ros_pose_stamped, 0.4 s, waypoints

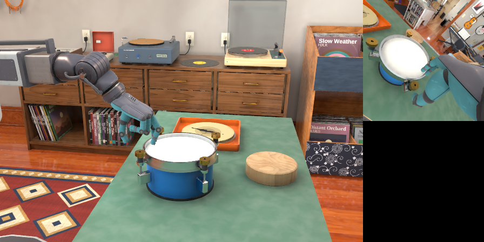R 583 -370 177, 0 0 -100, 95 -30 0, 63, tips 15 7 122, 24 86 123, 6 85 123, -9 31 78, -18 32 70. Base. Camera 449 -1343 592, 24 91 -35, 97 -25 0
pose: {position: {x: 0.5833, y: -0.3697, z: 0.1769}, orientation: {x: -0.805, y: -0.593, z: -0.002, w: 0.001}}
gripper: {position: 0.0628}
thumb: {thumb_x: 0.0152, thumb_y: 0.0073, thumb_z: 0.1223}
index: {index_x: 0.0235, index_y: 0.0857, index_z: 0.1230}
middle: {middle_x: 0.0058, middle_y: 0.0845, middle_z: 0.1229}
ring: {ring_x: -0.0091, ring_y: 0.0315, ring_z: 0.0783}
little: {little_x: -0.0183, little_y: 0.0324, little_z: 0.0700}
base: {forward: 0.0000, left: 0.0000, turn_left: 0.000}

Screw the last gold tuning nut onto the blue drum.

pose: {position: {x: 0.5827, y: -0.3697, z: 0.1789}, orientation: {x: -0.777, y: -0.629, z: -0.004, w: 0.003}}
gripper: {position: 0.0450}
thumb: {thumb_x: 0.0152, thumb_y: 0.0188, thumb_z: 0.1223}
index: {index_x: 0.0235, index_y: 0.0781, index_z: 0.1232}
middle: {middle_x: 0.0058, middle_y: 0.0752, middle_z: 0.1230}
ring: {ring_x: -0.0092, ring_y: 0.0313, ring_z: 0.0776}
little: {little_x: -0.0178, little_y: 0.0328, little_z: 0.0705}
base: {forward: 0.0000, left: -0.0002, turn_left: 0.000}
